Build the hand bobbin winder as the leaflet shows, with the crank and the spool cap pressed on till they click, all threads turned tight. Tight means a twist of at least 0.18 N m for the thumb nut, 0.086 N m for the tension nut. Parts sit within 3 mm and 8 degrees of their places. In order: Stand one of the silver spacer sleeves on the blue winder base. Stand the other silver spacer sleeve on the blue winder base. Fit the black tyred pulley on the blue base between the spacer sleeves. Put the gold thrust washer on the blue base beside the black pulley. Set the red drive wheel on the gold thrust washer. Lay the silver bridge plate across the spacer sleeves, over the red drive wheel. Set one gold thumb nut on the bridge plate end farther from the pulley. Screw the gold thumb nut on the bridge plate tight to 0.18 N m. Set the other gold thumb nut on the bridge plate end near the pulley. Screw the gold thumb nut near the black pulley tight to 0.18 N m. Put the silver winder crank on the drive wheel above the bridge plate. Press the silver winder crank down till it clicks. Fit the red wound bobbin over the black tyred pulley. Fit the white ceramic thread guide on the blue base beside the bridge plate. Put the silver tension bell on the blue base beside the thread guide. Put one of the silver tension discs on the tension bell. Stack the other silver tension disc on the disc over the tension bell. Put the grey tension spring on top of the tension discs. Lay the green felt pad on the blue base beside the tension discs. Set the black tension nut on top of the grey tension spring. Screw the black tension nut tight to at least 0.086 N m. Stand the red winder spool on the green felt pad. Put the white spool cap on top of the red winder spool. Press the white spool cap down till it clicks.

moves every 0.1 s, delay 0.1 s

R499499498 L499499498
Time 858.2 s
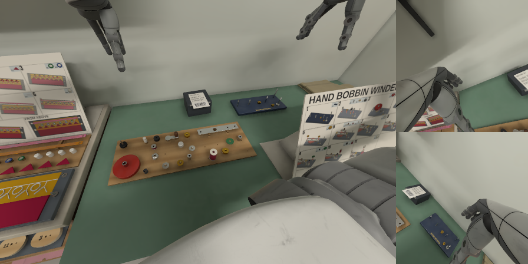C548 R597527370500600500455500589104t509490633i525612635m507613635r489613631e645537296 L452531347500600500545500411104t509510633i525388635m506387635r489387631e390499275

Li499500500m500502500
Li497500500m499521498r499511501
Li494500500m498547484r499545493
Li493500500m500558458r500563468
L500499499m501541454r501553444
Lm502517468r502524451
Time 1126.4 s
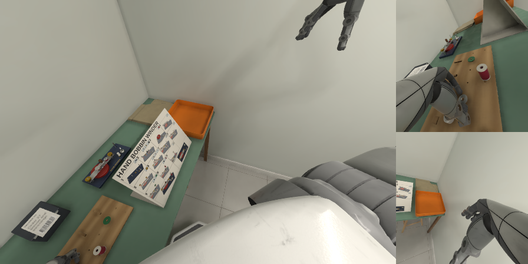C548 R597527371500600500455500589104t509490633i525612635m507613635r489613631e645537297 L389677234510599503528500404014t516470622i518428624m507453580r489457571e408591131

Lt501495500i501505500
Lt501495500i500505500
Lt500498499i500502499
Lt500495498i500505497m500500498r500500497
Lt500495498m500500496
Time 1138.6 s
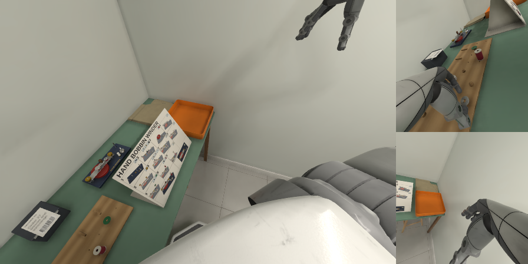C548 R597527371500600500455500589104t509490633i525612635m507613635r489613631e645537297 L394675205509599505545500411020t516474622i517424623m507453580r490457571e430575116

hold
hold
hold
L500500499500501500500t500496500i500503500
Lt501495500i501505500
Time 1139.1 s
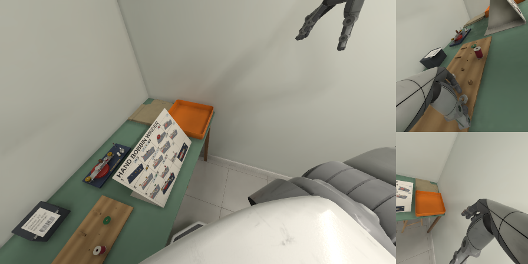C548 R597527371500600500455500589104t509490633i525612635m507613635r489613631e645537297 L394677205509599505544501410019t516474622i517425623m507453580r490457571e429576116

Lt501495500
Lt501495500i501505500
Lt501495500i500505500
L499500500t501495500
Lt501495500i500505500
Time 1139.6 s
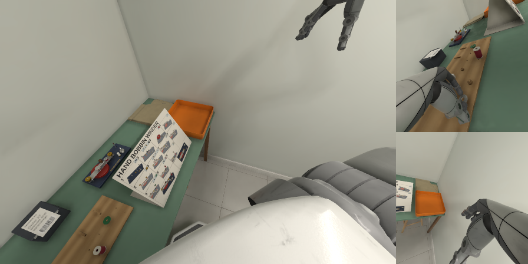C548 R597527371500600500455500589104t509490633i525612635m507613635r489613631e645537297 L394677205509599505544500410008t517466622i518432624m507453580r490457571e429576116

Lt500498499i500502499m500500499
Lt500496498i501504498m500500497r500499498
Lm500500496r500500497
Lt501495499i501504499r500500497
Lt500495499m500500497r500500497
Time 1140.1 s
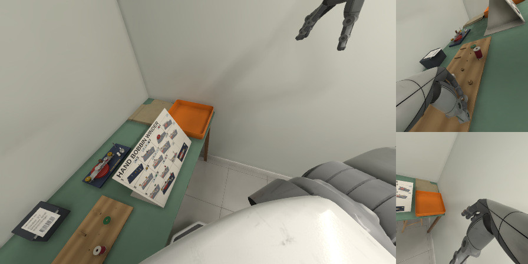C548 R597527371500600500455500589104t509490633i525612635m507613635r489613631e645537297 L394677205509599505544501410006t517465622i519433623m507453577r490457568e429576116

Lt500495499m500500497r500500497
Lt500495499m500500497r500500497
L500500500t500495499m500500497r500499497
L500496500
L499491501
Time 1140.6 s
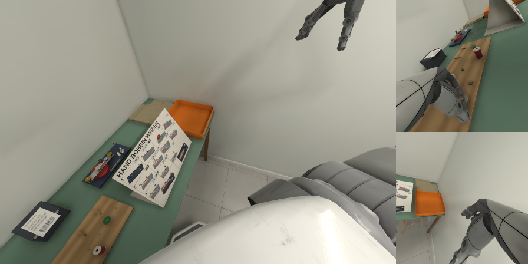C548 R597527371500600500455500589104t509490633i525612635m507613635r489613631e645537297 L394677205509599505544500410006t517465622i519433623m507453572r489456564e429576116

L499486508
L499485518
L498487533500499500500
L497490546
L497491552500499500500e477535522
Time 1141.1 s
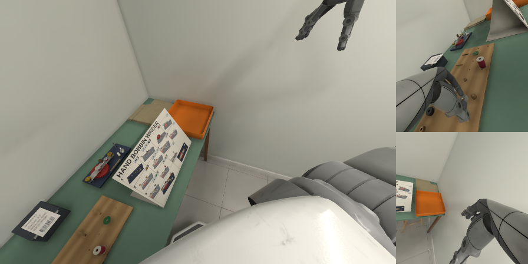C548 R597527371500600500455500589104t509490633i525612635m507613635r489613631e645537297 L393670216509599505545501411005t517464622i519433624m507453572r489455564e427578118

L496491553500498500500e475537527
L496491553e476539531
L497490553500499499500e477539535
L497490552500498500500e477538539
L497490553500498500500e477537543
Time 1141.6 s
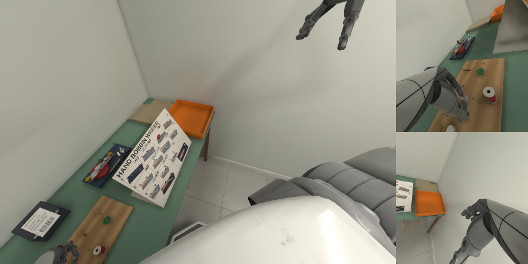C548 R597527371500600500455500589104t509490633i525612635m507613635r489613631e645537297 L391665244509599505547500412005t517464622i519433624m507453572r489455564e415598132

L497491553500498500500e478535546
L497491552
L497490552501498500500
L497491552501498500500
L498492552500498500500
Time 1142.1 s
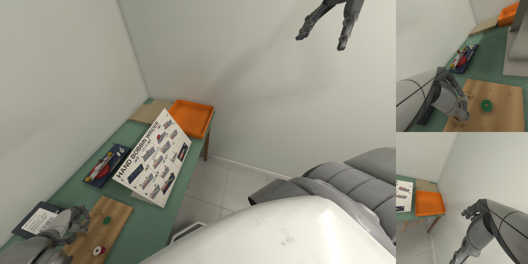C548 R597527371500600500455500589104t509490633i525612635m507613635r489613631e645537297 L390661273509599505551500414005t517464622i519433624m507453572r489455564e403616158

L498494552500498500500
L497496552501498500500
L497498553501498500500
L497498552
L497498552500498500500
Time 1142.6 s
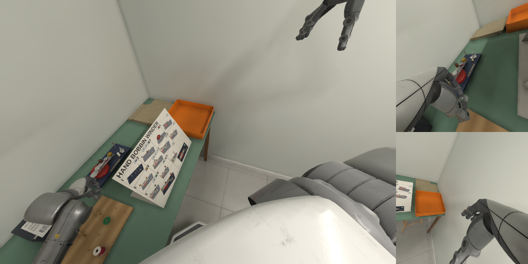C548 R597527371500600500455500589104t509490633i525612635m507613635r489613631e645537297 L388659302509599505554499416005t517464622i519433624m507453572r489455564e397627188

L497499552501498500500
L497499552501498501500
L497499552501498501500e500498553
L497499552501498501500e501495552
L496499552501498500500e504492551
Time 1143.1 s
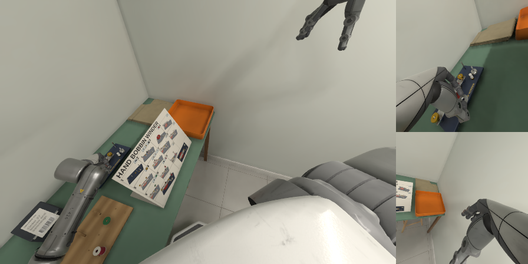C548 R597527371500600500455500589104t509490633i525612635m507613635r489613631e645537296 L387659331509599505557499418005t517464622i519433624m507453572r489455564e396628218

L497499551501498500500e506490551
L497499550
L497499546501499501500
L497502536
L498506523
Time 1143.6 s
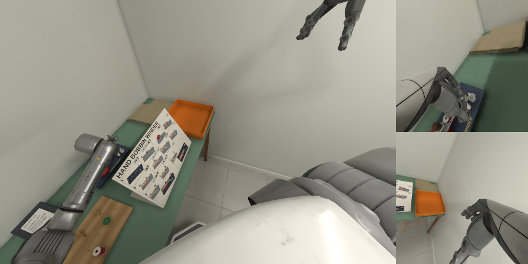C548 R597527370500600500455500589104t509490633i525612635m507613635r489613631e645537296 L385659359509599505558499419005t517464622i519433624m507453572r489455564e399621248

L498509511502499500500
L499510502
L499507498
hold
hold
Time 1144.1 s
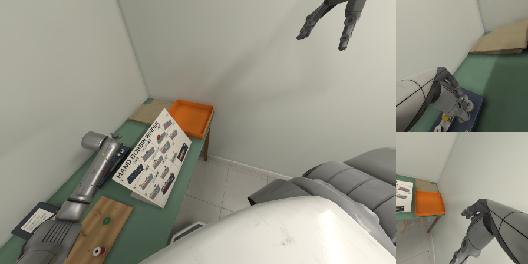C548 R597527370500600500455500589104t509490633i525612635m507613635r489613631e645537296 L385663363509599506559500419005t517464622i519433624m507453572r489455564e401621251

hold
hold
hold
L500499497
hold
hold
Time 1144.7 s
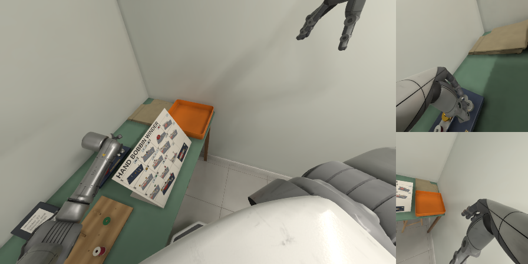C548 R597527370500600500455500589104t509490633i525612635m507613635r489613631e645537296 L385663363509599506559500419005t517464622i519433624m507453572r489455564e401621250

hold
L499500499
L499502499
L499504499
L499505499
L500508499
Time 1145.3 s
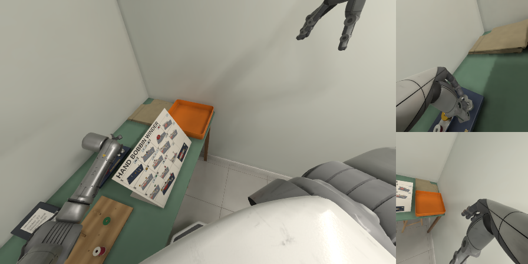C548 R597527370500600500455500589104t509490633i525612635m507613635r489613631e645537296 L385664363509599506559500419005t517464622i519433624m507453572r489455564e401622250

L500511498
L500511498
L499510499
L499508499
L500505499
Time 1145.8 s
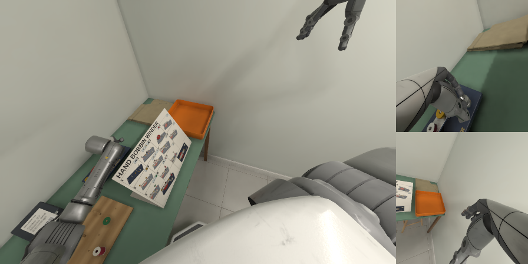C548 R597527370500600500455500589104t509490633i525612635m507613635r489613631e645537296 L384670363509599506559500419005t517464622i519433624m507453572r489455564e403623250

hold
Lt500495499i500505498m500499499r500499499
hold
hold
hold
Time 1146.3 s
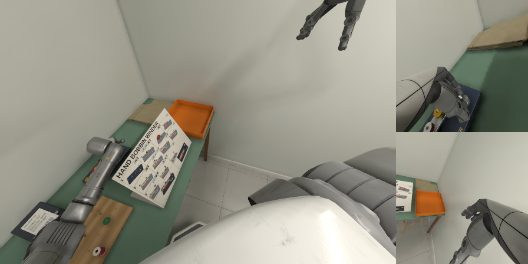C548 R597527370500600500455500589104t509490633i525612635m507613635r489613631e645537296 L385671363509599506559500419006t517464623i518433624m507452571r489454563e403623250

Lt500496498i501504498m500501501r500500501
Lt500501499i500500499m500501504r500501504
Lt499505500i499496500m500501508r500502507
Lt499507500i499494500m499500508r500502507
Lm500500502
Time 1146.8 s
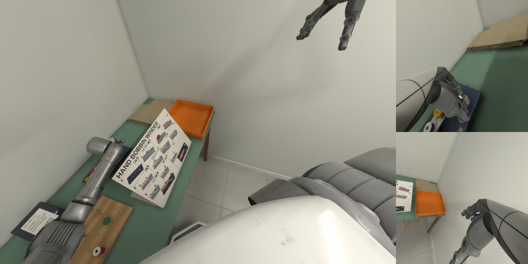C548 R597527370500600500455500589104t509490633i525612635m507613635r489613631e645537296 L385671363509599506559500419007t517466622i518432623m507453575r490456567e403623250

L500499499500501500500m500500502
L500494499
L499488498500500500500
L499480498500499500500
L500475495500500500500
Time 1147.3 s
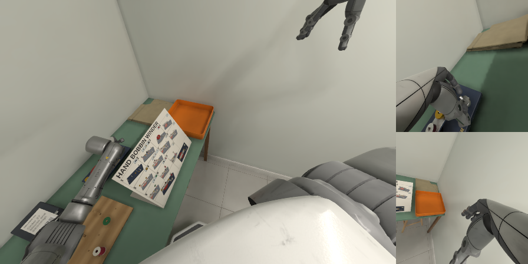C548 R597527370500600500455500589104t509490633i525612635m507613635r489613631e645537296 L384669363509599506559500419015t516471622i518427623m507453580r490457571e403622250

L500480478500502500500e487501482
L501489459500504500500
L500496448500506500500
L500498445500506499500
L501500445499507499500
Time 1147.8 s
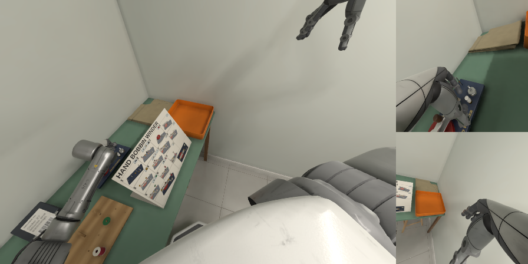C548 R597527370500600500455500589104t509490633i525612635m507613635r489613631e645537296 L385661348508599507555501416015t516472622i518427623m507453580r490457571e397625236

L501500446499507499500
L501500446499507499500
L501500445499508499500e487493446
L501500445499509499500
L500500445499509499500
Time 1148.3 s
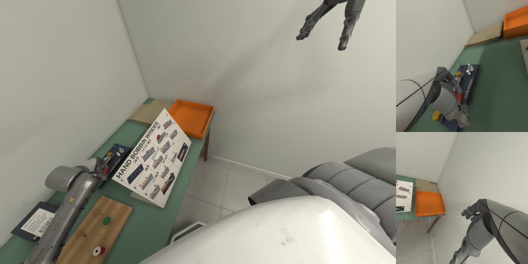C548 R597527371500600500455500589104t509490633i525612635m507613635r489613631e645537296 L386660317509599505542501409015t516472622i518427623m507453580r490457571e390625201

L500501445499508499500
L501500445500508499500
L501500445500509499500
L501500445499509500500
L501501446499509500500
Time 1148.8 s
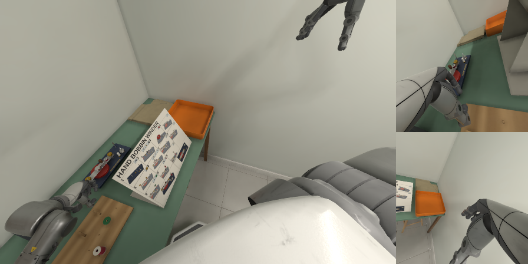C548 R597527371500600500455500589104t509490633i525612635m507613635r489613631e645537297 L387660289510599503527500404015t516472622i518427623m507453580r490457571e388613172

L501502446500509499500
L500503446500509499500
L501504446500509499500
L501505446499509499500
L501505446499509500500
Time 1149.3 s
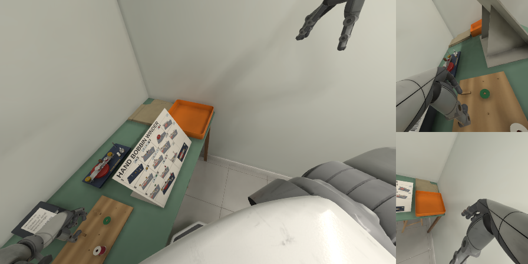C548 R597527371500600500455500589104t509490633i525612635m507613635r489613631e645537297 L388661263510599502512500401015t516472622i518427623m507453580r490457571e388596151

L501505446500509500500
L501505446500509499500
L501504447499508499500
L501505447499508500500
L501505447500508500500
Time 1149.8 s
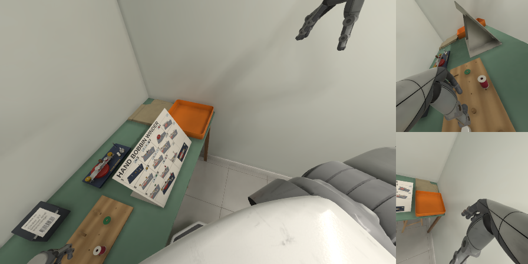C548 R597527371500600500455500589104t509490633i525612635m507613635r489613631e645537297 L389664234511599500496500400015t516472622i518427623m507453580r490457571e387567136

L501505447500507500500
L501505446499506500500
L501505447499506500500
L501505448499506500500
L502506452499506499500e484475521
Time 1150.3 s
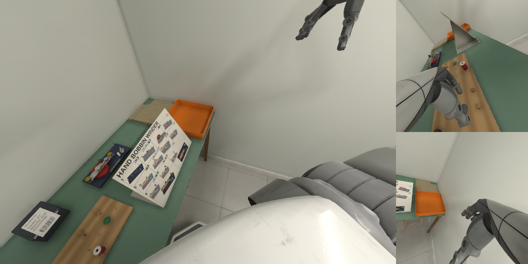C548 R597527371500600500455500589104t509490633i525612635m507613635r489613631e645537297 L389666203510600498482500402015t516472622i518427623m507453580r490457571e382539140

L501507463500504499500e484486521
L499509475500503500500e491498511
L500511487e497506502
L501511495
L501506498499500500500
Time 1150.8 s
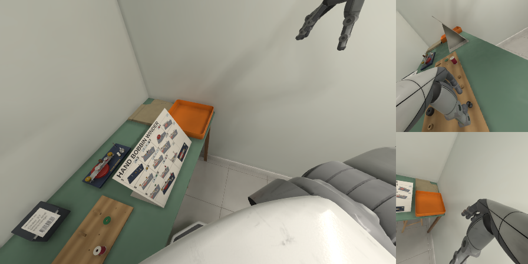C548 R597527371500600500455500589104t509490633i525612635m507613635r489613631e645537297 L390671189510599498476501403015t516472622i518427623m507453580r490457571e378538144

L500502499
hold
hold
hold
hold
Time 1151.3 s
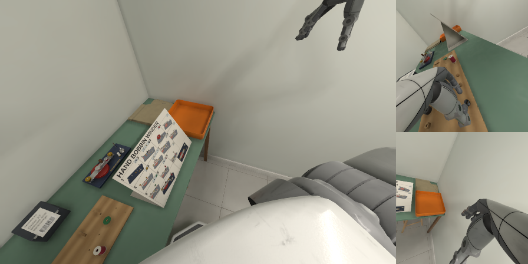C548 R597527371500600500455500589104t509490633i525612635m507613635r489613631e645537297 L390672189510599497476500403015t516472622i518427623m507453580r490457571e378539144

hold
L501500500
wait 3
L500504499t500499500
L500508498t500495499i500504499m500500499r500500499
L500510497t500499500i500501500m500499500r500500501
L500510498t500497499i500503499r499500500
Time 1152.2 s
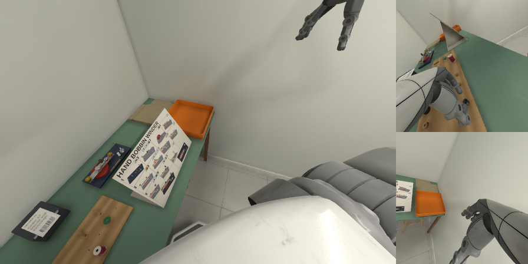C548 R597527371500600500455500589104t509490633i525612635m507613635r489613631e645537297 L390674189510599497476500403014t516470622i518428623m507453580r490457571e378541143

L500509500t500501501i500500501m500500501r500500501
L500507500
hold
hold
hold
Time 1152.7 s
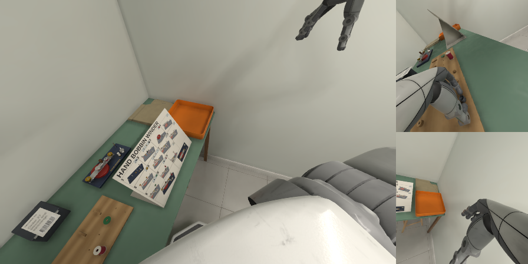C548 R597527371500600500455500589104t509490633i525612635m507613635r489613631e645537297 L390678188510599497476500403013t516470623i518429624m507453580r489457572e379545143

Lt501496500i501504500
Lt501494500i501505500
Lt501494500i500505500
Lt501494500i500505500
Lt501494500i500505500
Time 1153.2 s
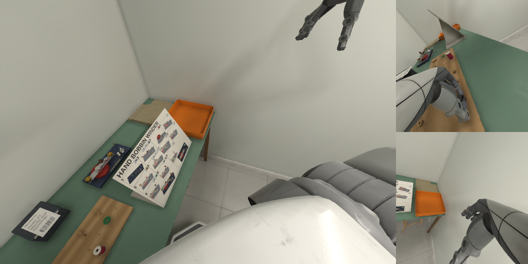C548 R597527371500600500455500589104t509490633i525612635m507613635r489613631e645537297 L390678188510599497476500403003t517463623i518434624m507453580r489457572e379545143

Lt501494500i501506500
Lt500497498i500503498m500500499r500500499
Lt500497498m500500497r500500497
Lm500500496
Lt500497499r500500497
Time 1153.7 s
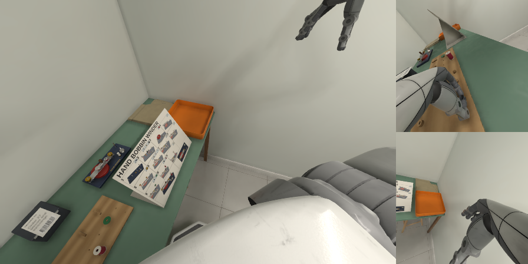C548 R597527371500600500455500589104t509490633i525612635m507613635r489613631e645537297 L390678188510599497476500403001t518462622i518435624m507453578r490457570e379545143

Lt500497499i501503499m500500497r500499497
hold
hold
hold
hold
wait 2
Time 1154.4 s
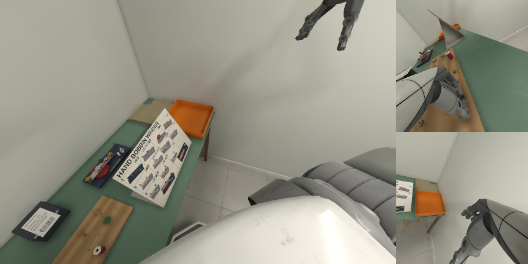C548 R597527371500600500455500589104t509490633i525612635m507613635r489613631e645537297 L390678188510599497476500403001t518461622i519435624m507453575r489456566e379545143

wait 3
L500500500500501500500
hold
hold
L501500499
hold
hold
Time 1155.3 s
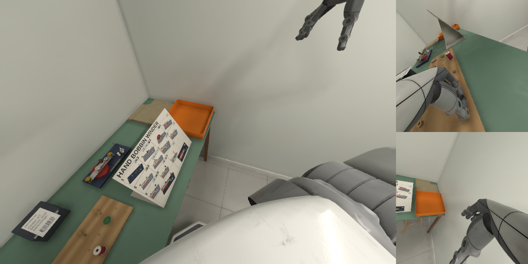C548 R597527371500600500455500589104t509490633i525612635m507613635r489613631e645537297 L390678188510599497475500403001t518461622i519435624m507453575r489456566e379545143

hold
L500494499
L500488501
L500485510500499500500
L500485520500497500500
L499487534500496500500
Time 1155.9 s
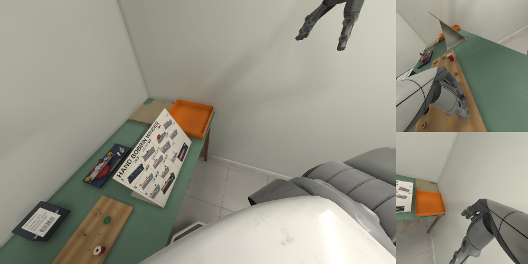C548 R597527371500600500455500589104t509490633i525612635m507613635r489613631e645537297 L390674190510599497476500403001t518461622i519435624m507453575r489456566e379541144

L499490547501495500500
L498491554501494500500
L498491554500493500500
L499491554500493500500
L499490554501493500500
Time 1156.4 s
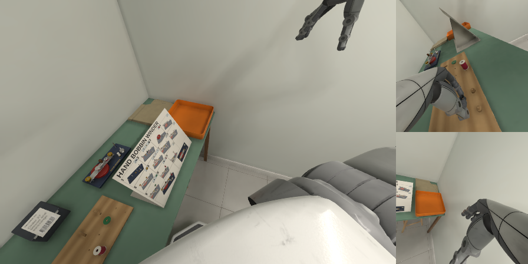C548 R597527371500600500455500589104t509490633i525612635m507613635r489613631e645537297 L389668217511599498487499401001t518461622i519435624m507453575r489456566e386556136

L498490554501492501500
L498491554501491501500
L499491554501491500500
L499491554500491500500
L498491554500491500500
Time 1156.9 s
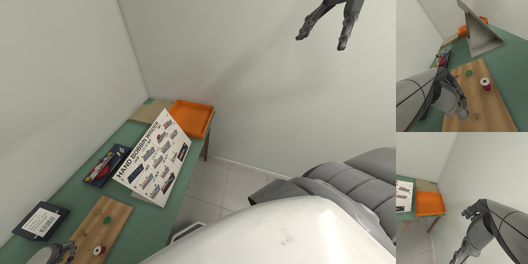C548 R597527371500600500455500589104t509490633i525612635m507613635r489613631e645537297 L388664244511599500501500400001t518461622i519435624m507453575r489456566e390581139

L499491553501491500500
L499491553501491501500
L499491553501491501500
L498493554500491500500
L498496554500491500500
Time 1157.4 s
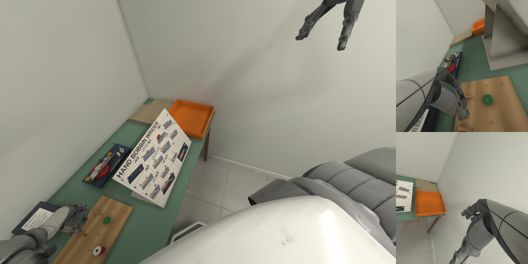C548 R597527371500600500455500589104t509490633i525612635m507613635r489613631e645537297 L387660273511599502518500402001t518461622i519435624m507453575r489456566e389606160

L499498554501491501500
L499499553501490501500
L499499553501490501500
L499498554501491501500
L499498554500492500500
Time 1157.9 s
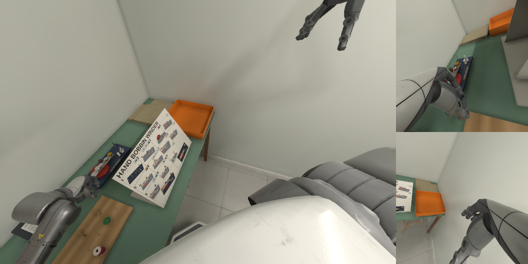C548 R597527371500600500455500589104t509490633i525612635m507613635r489613631e645537297 L386659303510599503535500406001t518461622i519435624m507453575r489456566e390622190

L499499553500492500500
L498499553501492501500
L498499553501492501500
L498499553501493501500
L498499553501493501500
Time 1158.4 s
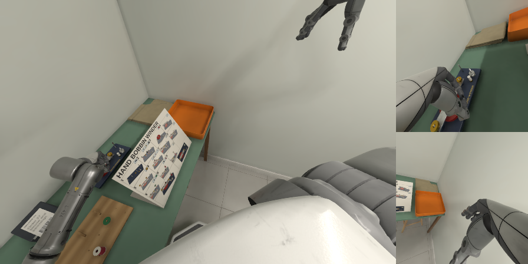C548 R597527371500600500455500589104t509490633i525612635m507613635r489613631e645537296 L386658333510599504549499413001t518461622i519435624m507453575r489456566e394627222

L498499551501493501500
L498500548501494501500
L498503538501496501500
L498506525501497501500
L498509511
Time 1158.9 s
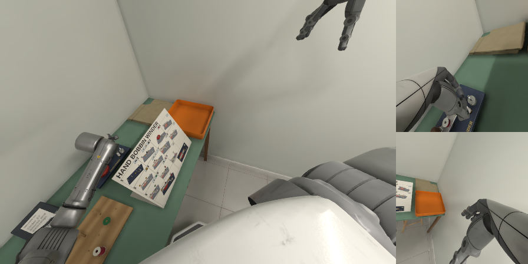C548 R597527370500600500455500589104t509490633i525612635m507613635r489613631e645537296 L385658359509599505558499419001t518461622i519435624m507453575r489456566e401622248

L498511502
L498508498
hold
hold
L499500498
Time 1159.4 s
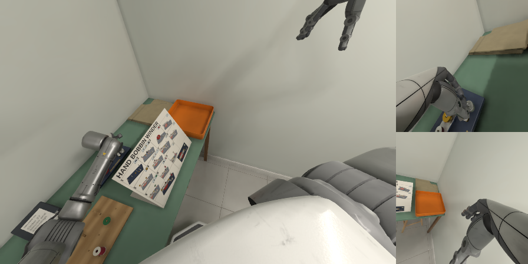C548 R597527370500600500455500589104t509490633i525612635m507613635r489613631e645537296 L385662363508599506559500419001t518461622i519435624m507453575r489456566e403622252

hold
hold
L499499497
hold
hold
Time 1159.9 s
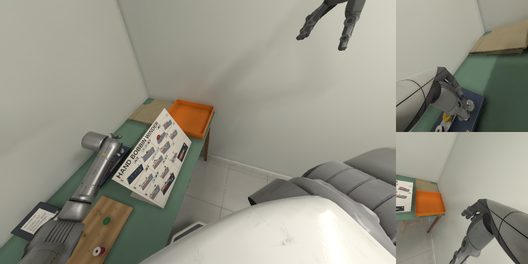C548 R597527370500600500455500589104t509490633i525612635m507613635r489613631e645537296 L384662363508600506559500419001t518461622i519435624m507453575r489456566e402622251

L499499499
hold
L499500499
L500502499
L500504499
L499505498
L499506498
